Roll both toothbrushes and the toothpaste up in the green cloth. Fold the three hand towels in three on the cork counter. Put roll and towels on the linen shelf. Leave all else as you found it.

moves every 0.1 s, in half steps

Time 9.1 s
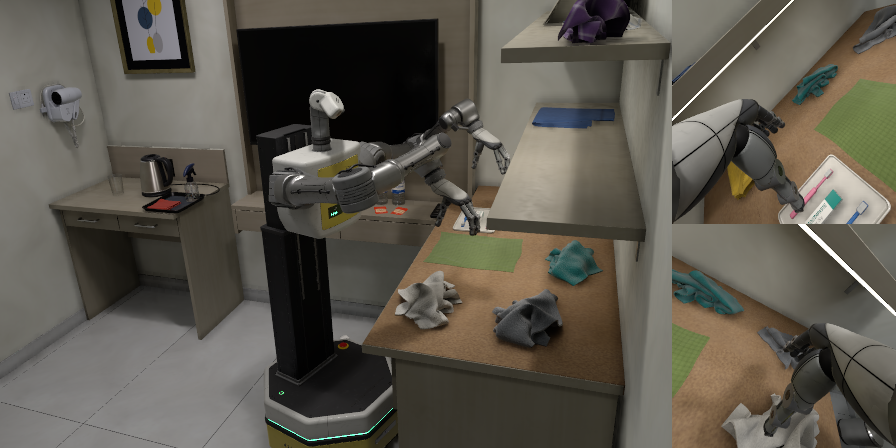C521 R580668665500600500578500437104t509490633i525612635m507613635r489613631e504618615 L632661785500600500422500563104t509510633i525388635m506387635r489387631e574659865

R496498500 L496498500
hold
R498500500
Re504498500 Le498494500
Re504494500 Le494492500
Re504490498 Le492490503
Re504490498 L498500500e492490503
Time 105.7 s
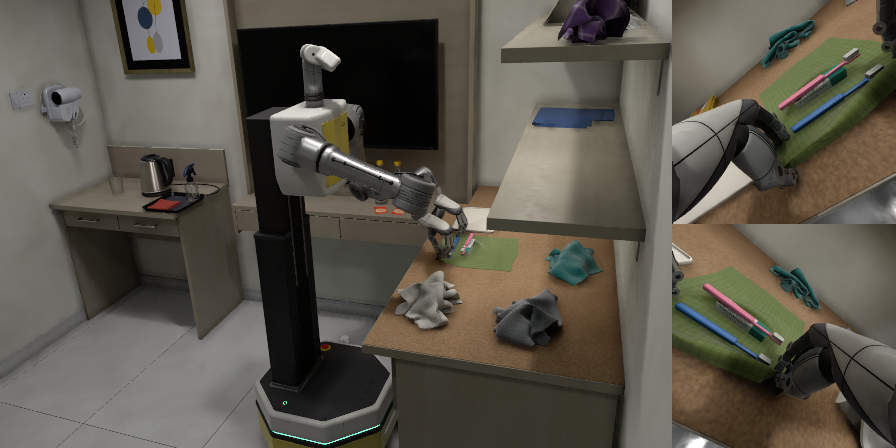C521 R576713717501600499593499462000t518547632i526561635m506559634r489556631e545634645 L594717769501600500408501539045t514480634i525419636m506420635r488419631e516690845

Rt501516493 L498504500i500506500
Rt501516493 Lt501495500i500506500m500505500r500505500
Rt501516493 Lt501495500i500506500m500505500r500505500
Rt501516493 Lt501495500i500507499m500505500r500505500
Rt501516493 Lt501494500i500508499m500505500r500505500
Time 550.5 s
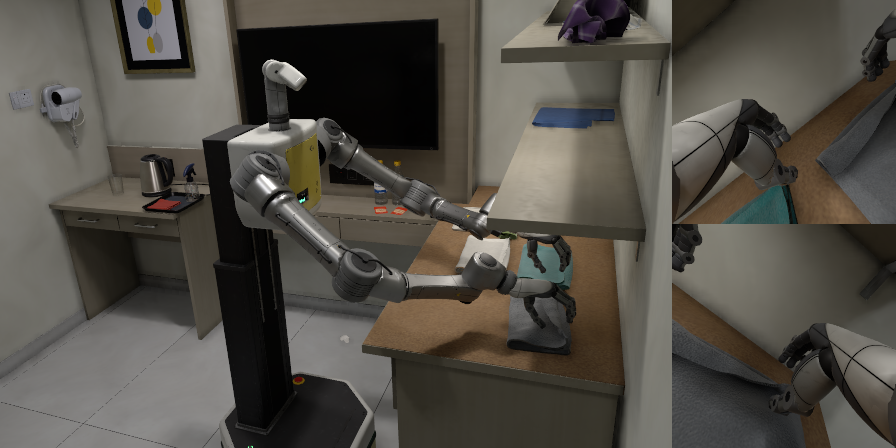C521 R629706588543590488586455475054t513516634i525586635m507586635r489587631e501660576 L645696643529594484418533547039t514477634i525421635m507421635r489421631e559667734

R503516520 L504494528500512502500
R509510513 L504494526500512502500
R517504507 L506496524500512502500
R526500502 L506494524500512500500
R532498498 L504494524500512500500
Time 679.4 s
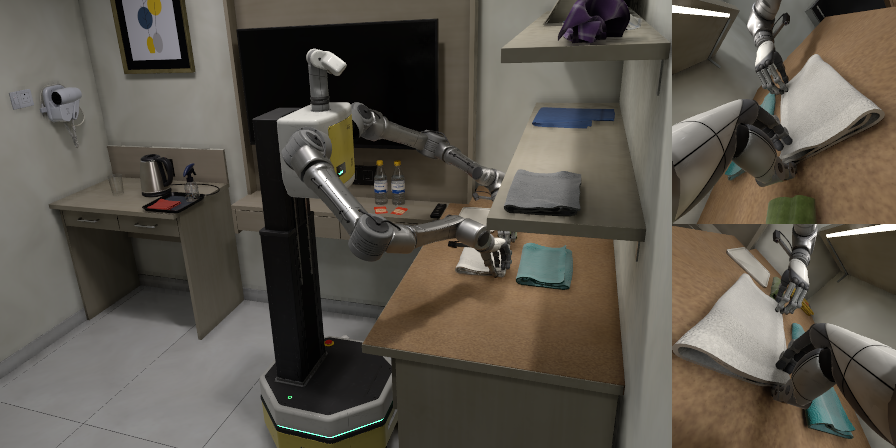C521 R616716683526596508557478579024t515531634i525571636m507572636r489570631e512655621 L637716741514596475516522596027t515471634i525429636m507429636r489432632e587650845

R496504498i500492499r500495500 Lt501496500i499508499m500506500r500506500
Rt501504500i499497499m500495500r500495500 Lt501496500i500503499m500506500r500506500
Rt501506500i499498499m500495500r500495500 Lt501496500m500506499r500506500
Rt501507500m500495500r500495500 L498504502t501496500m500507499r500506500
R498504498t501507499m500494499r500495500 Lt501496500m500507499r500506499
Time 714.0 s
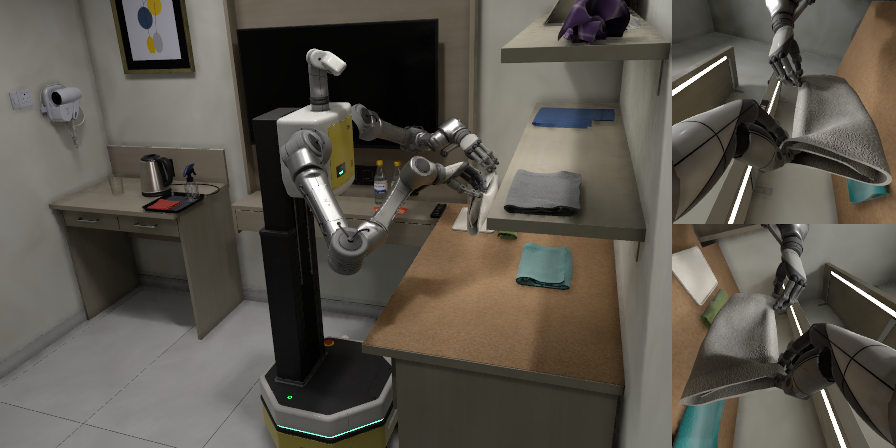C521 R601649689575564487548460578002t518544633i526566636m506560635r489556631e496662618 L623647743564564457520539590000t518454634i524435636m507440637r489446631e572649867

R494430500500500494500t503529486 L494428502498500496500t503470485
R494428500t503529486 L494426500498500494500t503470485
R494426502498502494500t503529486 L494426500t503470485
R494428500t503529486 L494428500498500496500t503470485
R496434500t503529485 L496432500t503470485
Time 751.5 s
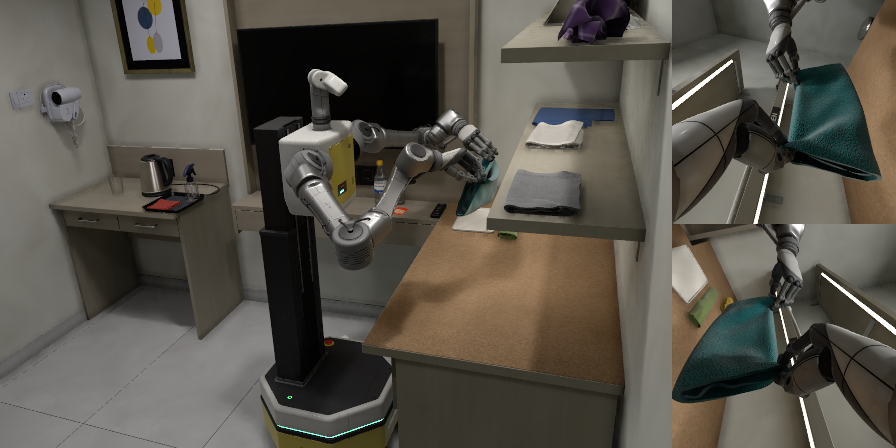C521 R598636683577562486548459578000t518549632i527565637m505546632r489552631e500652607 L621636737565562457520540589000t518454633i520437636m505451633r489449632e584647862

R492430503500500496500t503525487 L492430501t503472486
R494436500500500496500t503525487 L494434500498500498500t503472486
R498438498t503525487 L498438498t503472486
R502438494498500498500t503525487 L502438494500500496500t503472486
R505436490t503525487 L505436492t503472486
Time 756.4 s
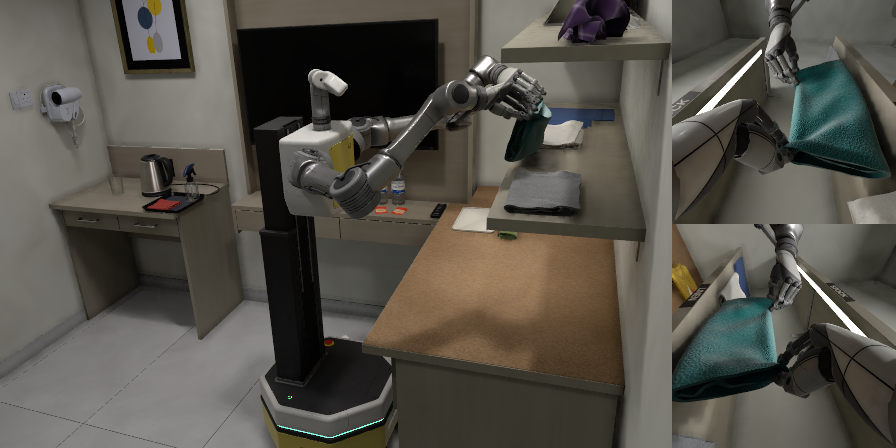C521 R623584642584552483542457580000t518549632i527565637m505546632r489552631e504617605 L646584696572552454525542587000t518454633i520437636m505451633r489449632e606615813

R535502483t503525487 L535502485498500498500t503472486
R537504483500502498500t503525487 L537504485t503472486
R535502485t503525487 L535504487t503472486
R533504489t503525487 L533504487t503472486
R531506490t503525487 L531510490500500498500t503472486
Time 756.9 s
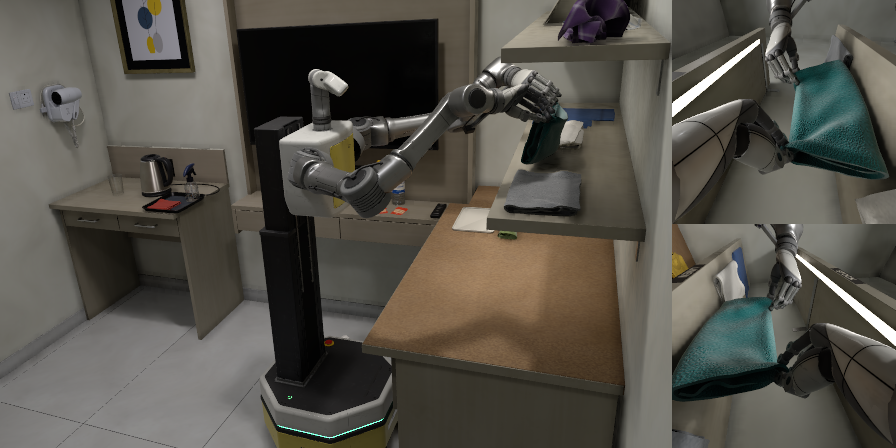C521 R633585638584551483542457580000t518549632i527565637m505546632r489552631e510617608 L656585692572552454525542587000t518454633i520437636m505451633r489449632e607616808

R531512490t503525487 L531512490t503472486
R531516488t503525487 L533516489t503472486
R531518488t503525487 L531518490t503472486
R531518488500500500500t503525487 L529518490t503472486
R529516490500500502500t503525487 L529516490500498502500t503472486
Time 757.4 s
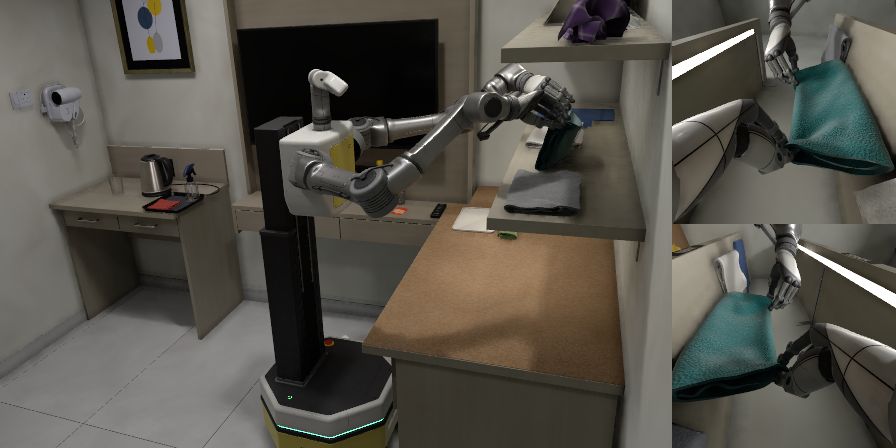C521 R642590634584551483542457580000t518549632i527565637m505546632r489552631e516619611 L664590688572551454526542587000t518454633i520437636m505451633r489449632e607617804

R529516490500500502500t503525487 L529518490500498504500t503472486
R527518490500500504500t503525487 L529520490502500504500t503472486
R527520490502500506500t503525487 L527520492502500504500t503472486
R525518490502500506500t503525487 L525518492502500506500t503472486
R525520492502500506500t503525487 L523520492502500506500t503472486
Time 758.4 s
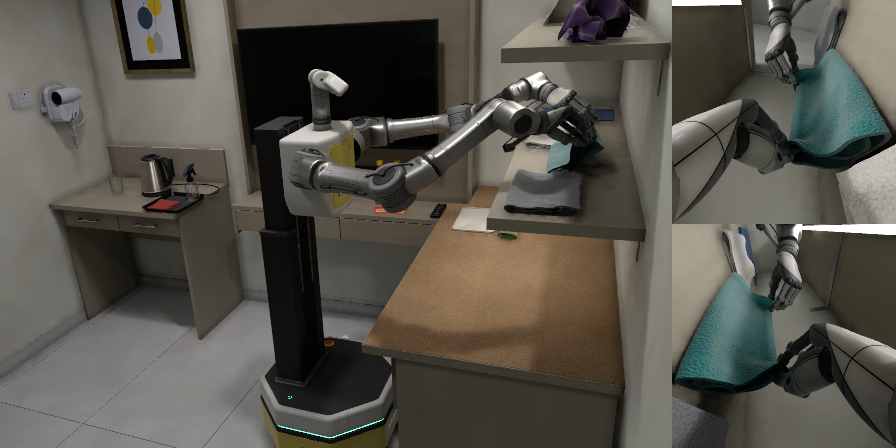C521 R656601628580559485545459579000t518549632i527565637m505546632r489552631e528619619 L678601683567560456522541589000t518454633i520437636m505451633r489449632e607616793

R518520495501500508500t503525487 L516522495504500506500t503472485
R516520497501500508500t503525487 L514522497504500506500t503472485
R512522497501500510500t503525487 L512522497505500508500t503472486
R512524497503500510500t503525487 L512524497507500510500t503472486
R510524495503500512500t503525487 L512524497507500512500t503472486
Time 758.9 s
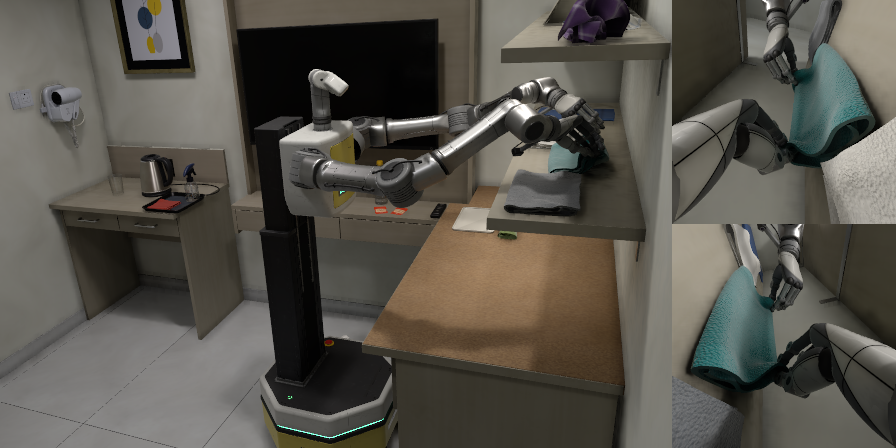C521 R661608626574566487548461579000t518549632i527565637m505546632r489552631e533617624 L684609681562566458520538590000t518454633i520437636m505452633r489449632e606615787

R510524497503500512500t503525487 L508522497507500512500t503472486
R506522500501502512500t503525487 L506522500507500510500t503472486
R502518500501502512500t503525487 L502518502507500510500t503472486
R498514502501502510500t503525487 L498516502507498508500t503472486
R494512502501502508500t503525487 L494512504504498506500t503472486
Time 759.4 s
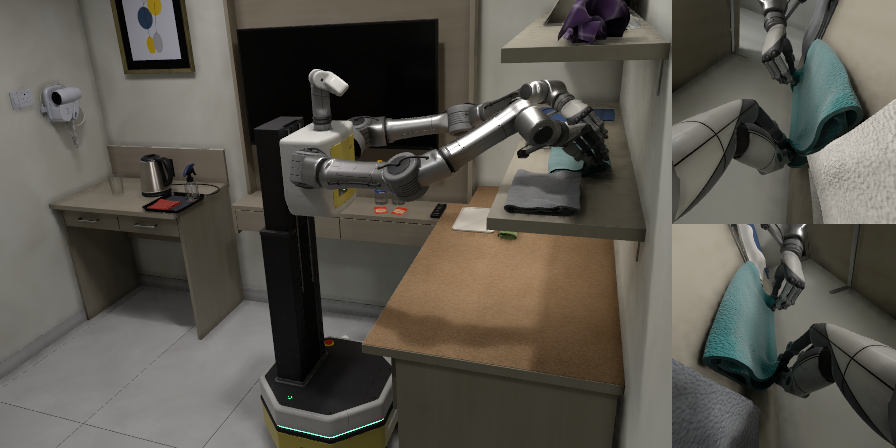C521 R663614625567573488552465578000t518549632i527565637m505546632r489552631e537615628 L685615680556574462516535592000t518454633i520437636m505452633r489449632e604613781

R492514505501502508500t503525487e509490509 L492514505504498506500t503472486
R492512505500500506500t503525487 L492512507504498506500t503472486
R492508503500500504500t503525487 L492508505t503472486
R492504503500500504500t503525487 L494504504502500502500t503472486
Rt503525487 Lt503472486
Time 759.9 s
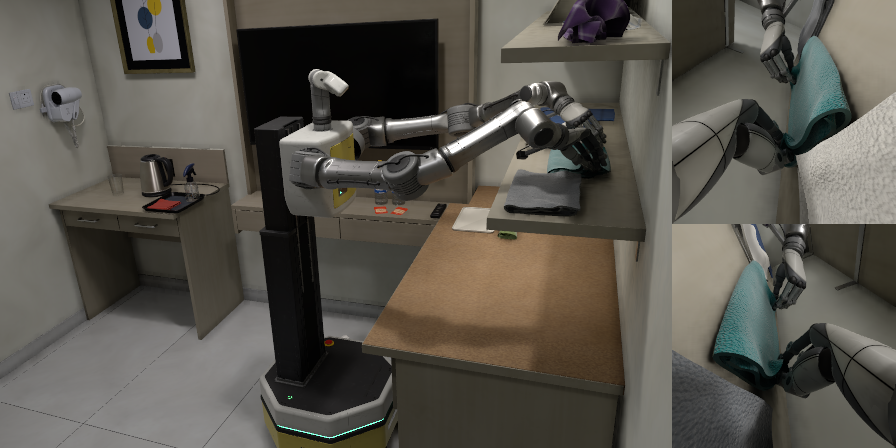C521 R662617626563577488554467577000t518549632i527565637m505546632r489552631e537614628 L685618680554577465514532594000t518454633i520437636m505452633r489449632e604613780

R496500504t503525487 L496500504500500502500t503472486
Rt503525487 Lt503472486
Rt503525487 Lt503472486
Rt503525487 Lt503472486
R498498500t503525487 L498500502t503472486
R502498500t503525487 L502500502t503472486
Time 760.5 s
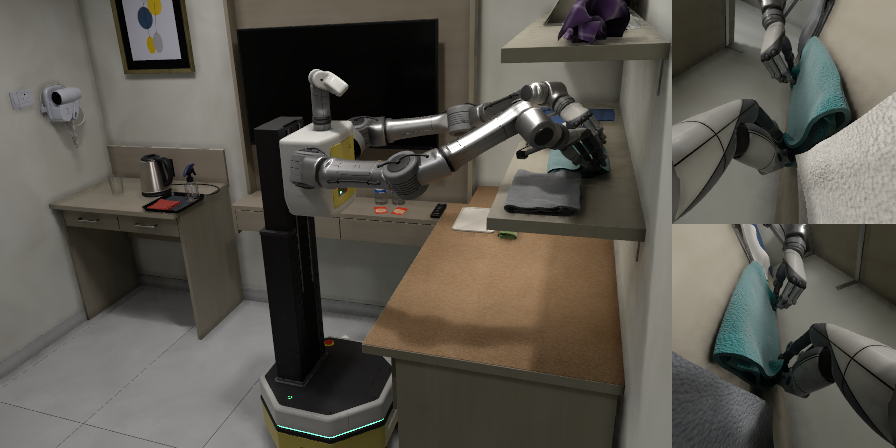C521 R662617626563577489554467577000t518549632i527565637m505546632r489552631e537614628 L685618680553577465514533593000t518454633i520437636m505452633r489449632e604613780

R506498498t503525487 L506498500t503472486
R508498497t503525487 L508498499t503472486
R508500497t503525487 L508498499t503472486
R504498500t503525487 L506498502t503472486
R500498502t503525487 Lt503472486
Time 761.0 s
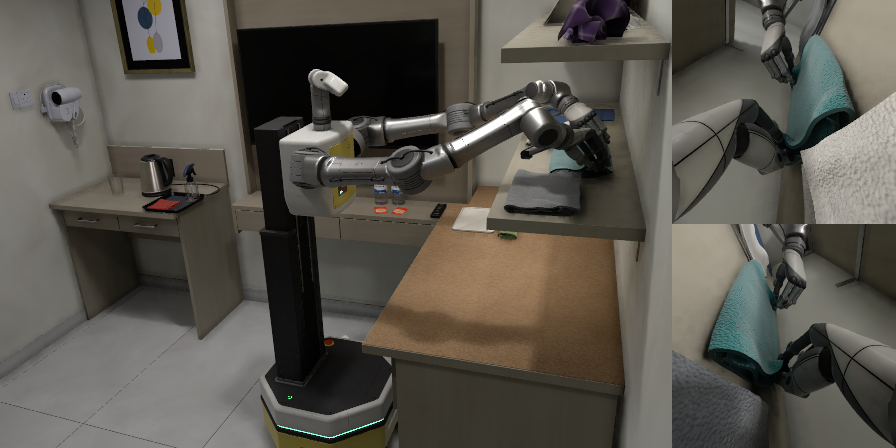C521 R664617625563577489554467577000t518549632i527565637m505546632r489552631e541612632 L687618679553577465514533593000t518454633i520437636m505452633r489449632e603611775

Rt503525487 Lt503472486
Rt503525487 Lt503472486
R496498502t503525487 L496500504t503472486
Rt503525487 Lt503472486
Rt503525487 Lt503472486
Rt502524488 Lt503473486i502522491
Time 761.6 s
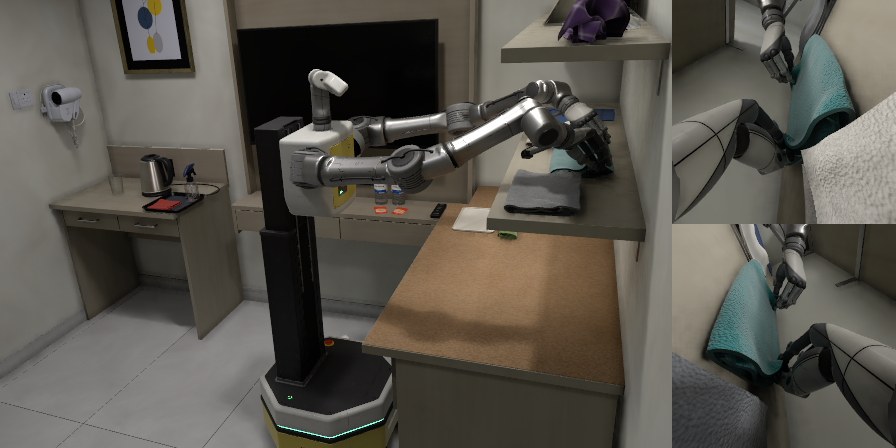C521 R664617625563577489554467577000t518549632i527565637m505546632r489552631e541612633 L687618679553577465514533594000t518454633i520437636m505452633r489449632e603611775

Rt501514493i496486494m501505500r500506501 Lt501484492i503515494m501496500r500493501
Rt498492500i498501498m501520504r500515501 Lt498506499i503498498m501482503r500483501
Rt496478502i499512499m500530503r500526502 Lt496523502i499486499m501472504r500475500
Rt495473503i499512500m501526503r500519500 Lt495527503i500484500m501478503
Rt496478501i499510499m501520501r500511499 Lt497519501i500486499m500482500r500489499
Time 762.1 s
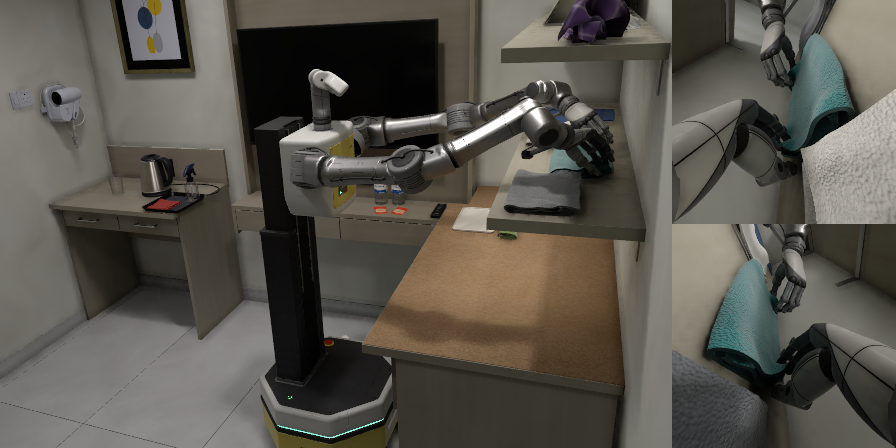C521 R664617624563577488555467577035t514526635i525580636m506574635r489577632e541612633 L688618680553577465514532594034t514475635i525422636m507427636r488423632e603611775

Rt499492500i499505499m501513500 Lt499506500i500493499m500487499
Rt500500499i499501499m501510500 Li500499500m500494500
Rt500502500i499497500r500501500 Li500502501m500501501
Ri499495500m501504501 L496498504i500503501
R496496502i499494499m501502501 L496496504i500502500
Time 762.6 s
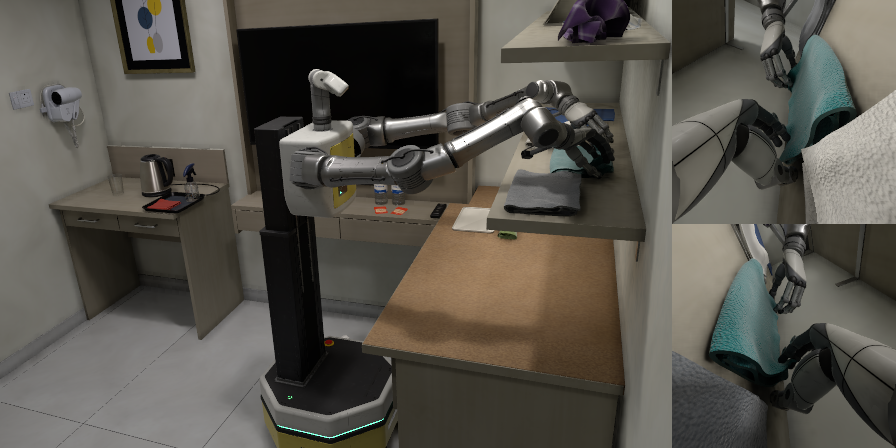C521 R664617624563577488555467577044t514522634i525582635m507584635r489579631e541612632 L688618680553577465514532594041t514477634i525420636m506420636r488421631e603611775

Ri499495499m501500501
R494494502i499496500m500498501 L494496504
R492496503t500502499i500500501m500502500r500499500 L494496506
R492496501t501510498i500498500m499498499r500498500 L495496508
R492498501t501516497i500494499m499495499 L497496508
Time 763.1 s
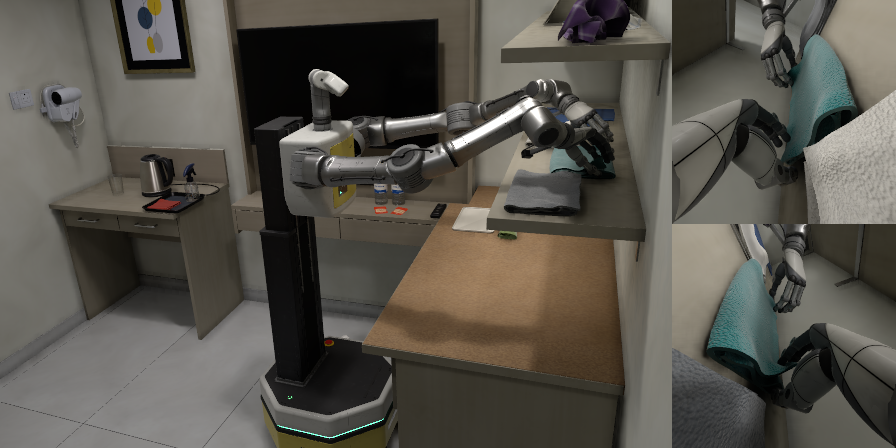C521 R664617624563577488555467577035t515529633i524577635m507583635r489578631e541611633 L688617680553577465514532594040t514478634i525421635m506421636r488421631e603611775

R494496498t501513498r500498500 L497496508
R494496498t500506499r500498500 L497496508
R492496499t499500500m500498500r500496500 L497496510
R492498497t499497501 L497498510
R492498497t497485502i501506501m500500501r500504500 L497498510
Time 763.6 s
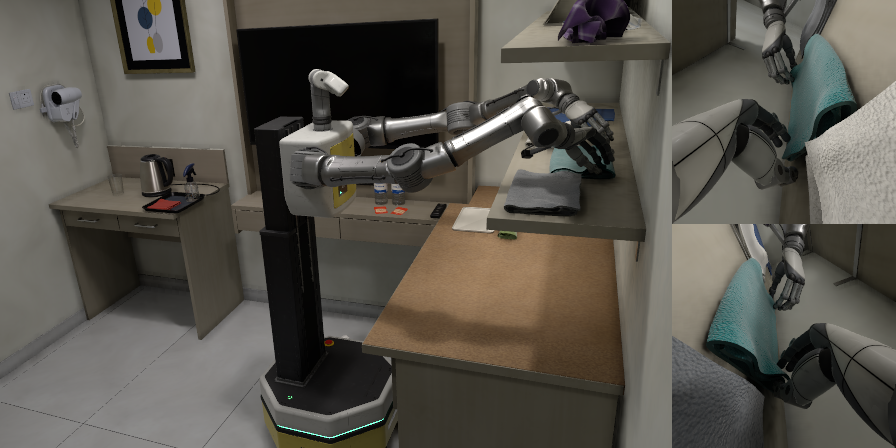C521 R664616622563577488555467577024t516535632i524572634m506578635r489574631e541611633 L688617682553577465514532594040t514478634i525421635m506421636r488421631e603610776

R492496497 L497496510
R492494499 L499494512
R490492499 L497492510
R490490499 L495490510
R486484497500502498500 L491484513498500498500
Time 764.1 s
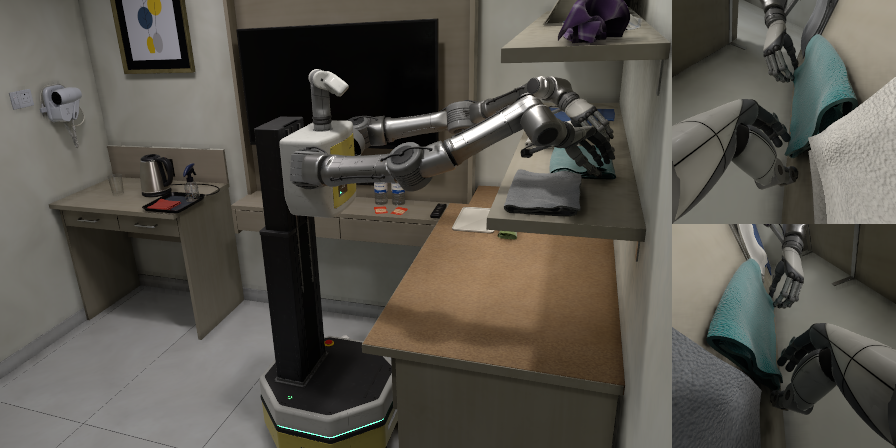C521 R663615621563577488555467577039t514523634i525578635m506579636r489579631e541610633 L689615683553577465514532594040t514478634i525421635m506421636r488421631e603610777

R484478499 L491478515
R482474501502500496500 L489474517496498498500
R480470505502500496500 L485472513
R477472508504500496500 L479474514496500498500
R473470510504502494500 L475470514494500498500e504498530
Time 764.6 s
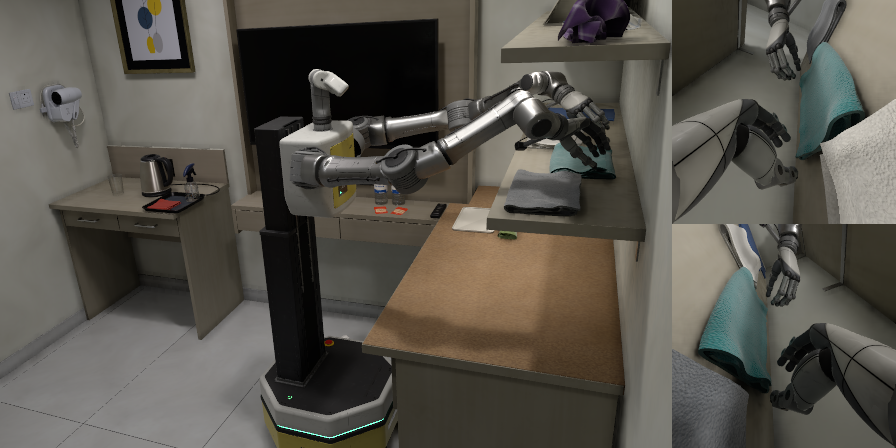C521 R659608621565575489554464576039t514522634i525578635m506579636r489579631e536610628 L686609686554575463514535593040t514478634i525421635m506421636r488421631e605610783

R463468515503504492500 L463466517492498497500
R451464520503504492500 L453464522492496497500
R445466522505504492500 L446466524490494497500
R447468522505504492500e455512463 L447470522490496497500
R457476519503502492500e466508472 L457478517492498499500
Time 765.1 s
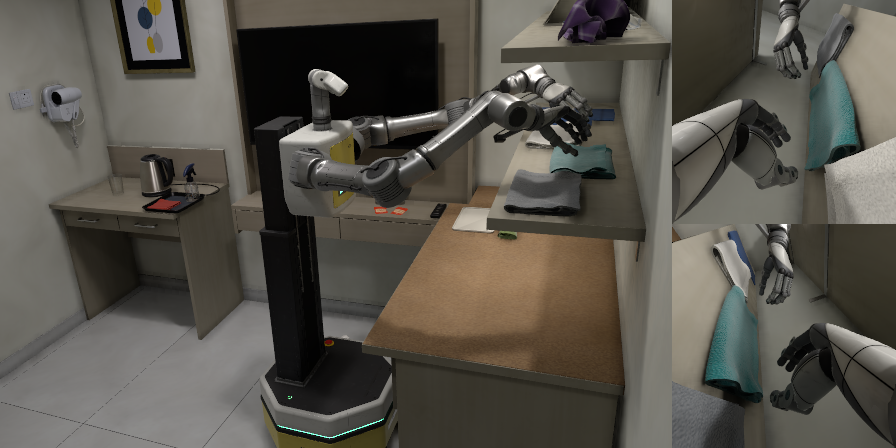C521 R647600625570570489554458572039t514522634i525578635m506579636r489579631e524614616 L675601691558571460512542590040t514478634i525421635m506421636r488421631e607612799

R469484514502502494500e477502482 L471484512494498498500
R484494507e494504494 L485490509
R494496502502500500500
L498498502
hold
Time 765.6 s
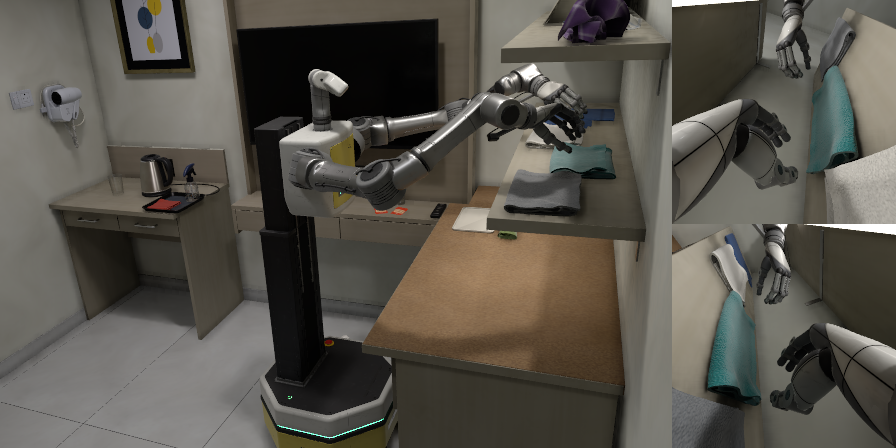C521 R645599626571569489554456572039t514522634i525578635m506579636r489579631e520615613 L672599692559570459511544589040t514478634i525421635m506421636r488421631e607613803

hold
hold
R496496504 L494496502
hold
R496498504
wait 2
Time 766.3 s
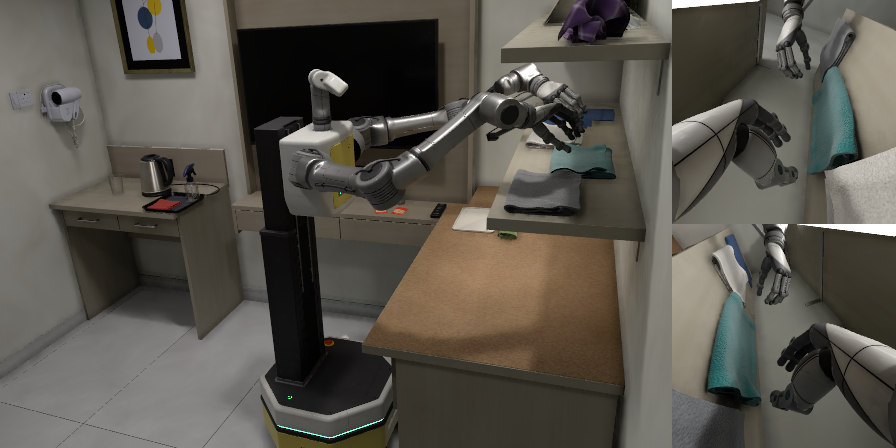C521 R645599627571569489554456572039t514522634i525578635m506579636r489579631e519615613 L672599692559570459511544589040t514478634i525421635m506421636r488421631e607613803

hold
R488498505 L488498507t500503500i500497500m500497500r500497500
R479498510 L477498512t499506500i500493500m500494500r500493500
R461498515502502498500 L461498519t499509500i500491500m500491500r500490500
R447500520 L448498524498498500500i500493500
R432502525502502498500 L434500531
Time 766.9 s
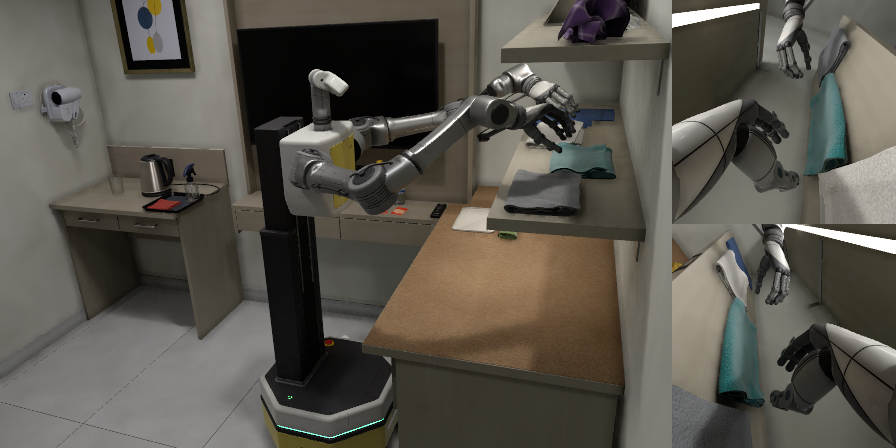C521 R639599628572569489554455571039t514522634i525578635m506579636r489579631e513617609 L667599694559569459511544589055t513485634i525413635m506413636r488412631e607615808

R424504528502502498500 L426500536498500500500
R418504530504502498500 L421502538498500502500
R414506530504502500500 L419502538498500502500
R414506530504502500500e426500475 L419502540498500502500
R416508528504502500500 L421502540498500500500
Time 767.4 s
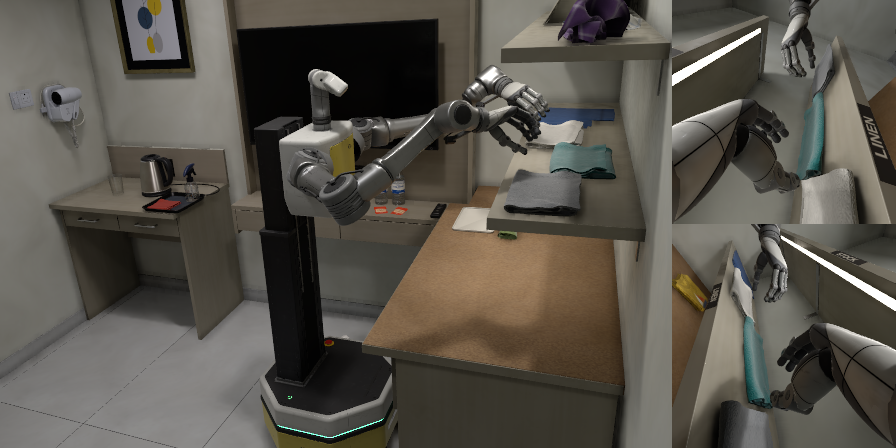C521 R619600635573568489555453569039t514522634i525578635m506579636r489579631e494619601 L648599703559569458510546588060t512487634i525411635m506411636r488410631e605619822

R424508526 L429502537e489502545
R431510521502500500500 L436504533500500502500e491502537
R439514517 L446508530e492506529
R445522512502500502500 L454516530e490508529
R446532508 L456522529
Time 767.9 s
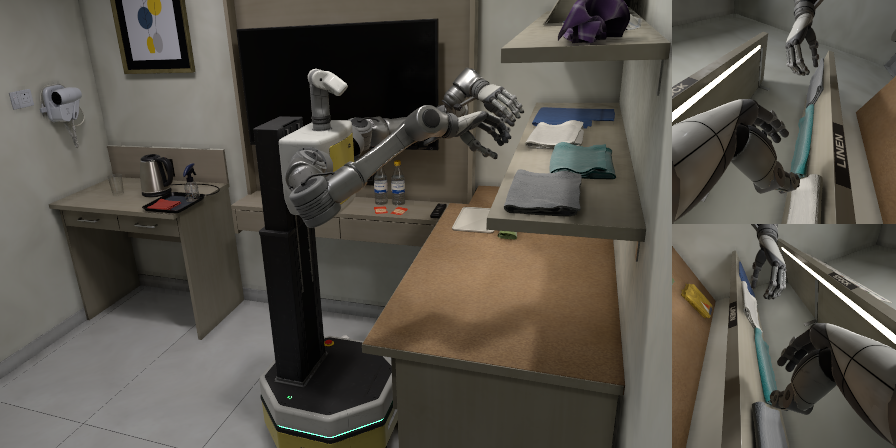C521 R600604641573567489556451567039t514522634i525578635m506579636r489579631e477619598 L630601712559568457509547588060t512487634i525411635m506411636r488410631e602621832

R446542506 L456532533
R446548502500498502500 L459540535
R448556500500498504500 L462548535
R452560498 L468552534
R454560495500500504500 L474556532502498502500
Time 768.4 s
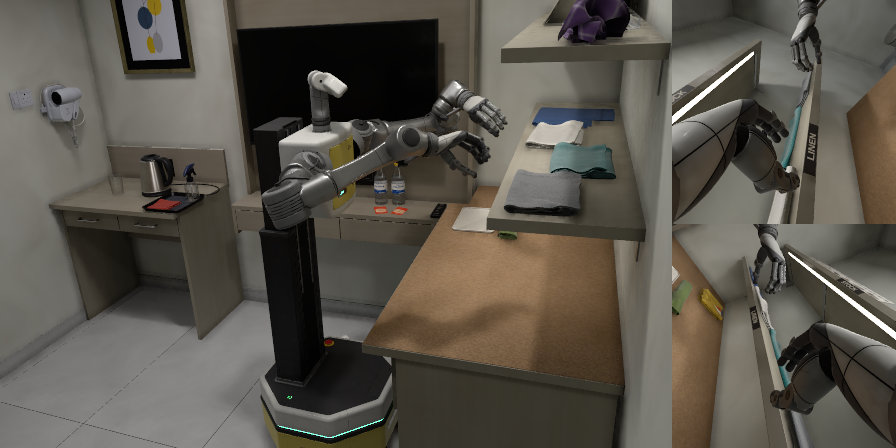C521 R587617641572569490556451567039t514522634i525578635m506579636r489579631e459619598 L620612720559568457509547588060t512487634i525411635m506411636r488410631e598628843

R457558493 L482558531
R461554493502500504500 L488556529
R465550493 L498554526
R469544490502502504500 L504554524502498502500
R471542490502502504500 L510556525502498504500
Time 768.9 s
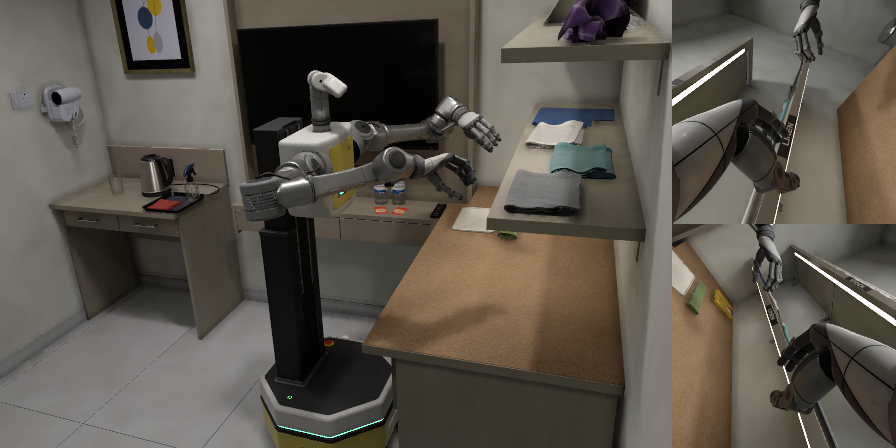C521 R578631638570571491557452566039t514522634i525578635m506579636r489579631e445615601 L618627727559570459508546589060t512487634i525411635m506411636r488410631e593637851

R473540488502504504500 L510556527502498506500
R473540486504504506500 L510558529503496508500
R473540486504504506500 L510558529503496510500
R473538484504504506500 L512560531503496512500
R473536484504504506500e478506504 L513560533501496514500
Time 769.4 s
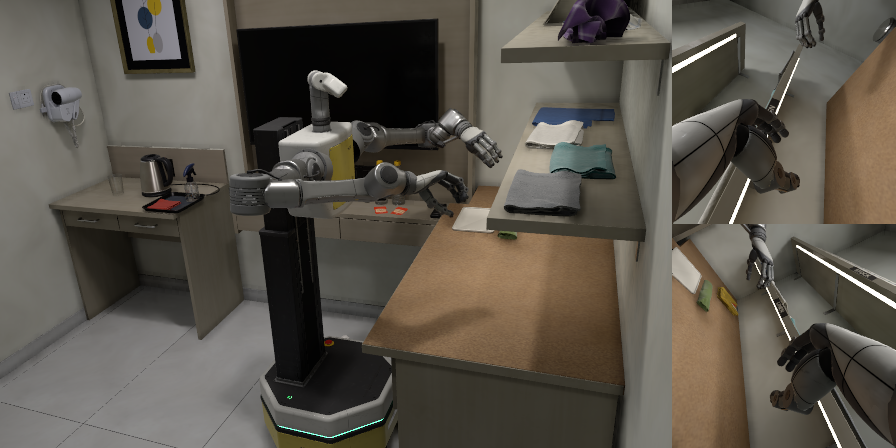C521 R571642634567574491561452563039t514522634i525578635m506579636r489579631e437612603 L621643734555575462502544590060t512487634i525411635m506411636r488410631e587644859

R475534484506506506500e478512502 L513560535501494514500
R477534486506506506500 L513558537503494514500
R479534486504504506500 L515560537505494514500
R481528485504504504500 L515556537503494514500
R483526487504504504500 L515552537503494514500
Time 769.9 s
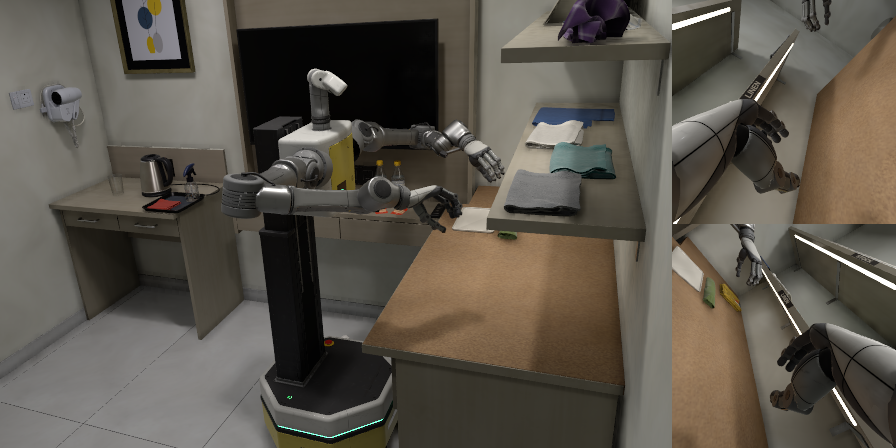C521 R566651630563577492566452557039t514522634i525578635m506579636r489579631e432614604 L625658743547582466492542590060t512487634i525411635m506411636r488410631e580647867

R483526489504504506500 L517550539505494514500
R485524489502504506500 L519546539505490514500
R487522489502504504500 L521546543507486514500
R487522491504502504500 L525544544507482516500
R487522491504502504500 L529544544509478515500
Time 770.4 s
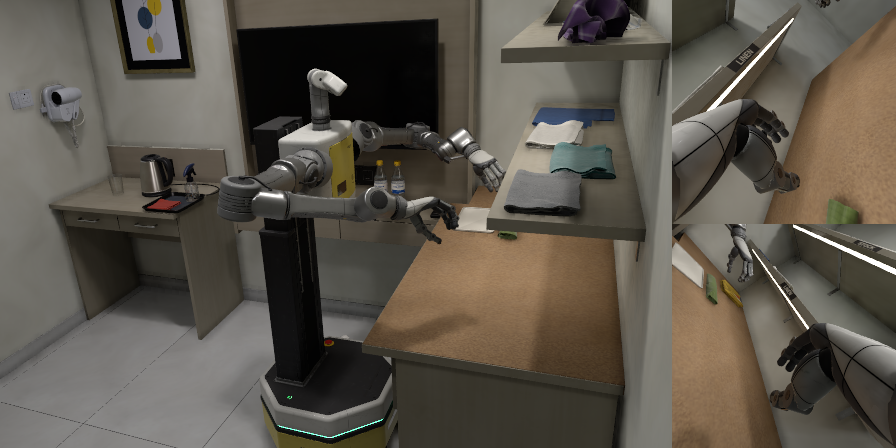C521 R563658627560580493570452554039t514522634i525578635m506579636r489579631e430615605 L630671754538589474478536591060t512487634i525411635m506411636r488410631e575646872

R487520491502504506500 L533542544509474517500
R489518491502504506500 L533542546507472518500
R489518491502502504500 L533540546507472518500
R489516491502502504500 L533540546507470518500
R489514493502504504500 L535538543507470518500
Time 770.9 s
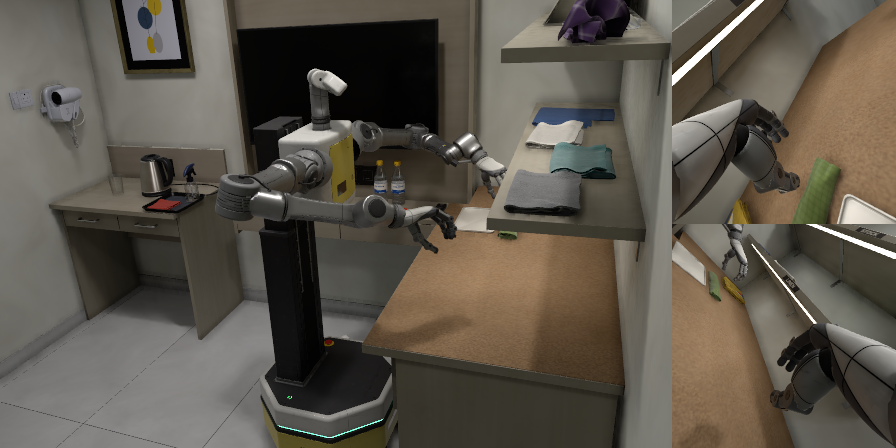C521 R561663624557582494573454551039t514522634i525578635m506579636r489579631e429615605 L639683766528595489452524584060t512487634i525411635m506411636r488410631e574648872

R492512495502504504500 L533536542505470516500
R494512494502502504500 L531534538505472514500
R493508492502502502500 L529534536503472514500
R494506494502502502500 L529534536501470514500
R494506494502502502500 L527534536501466514500
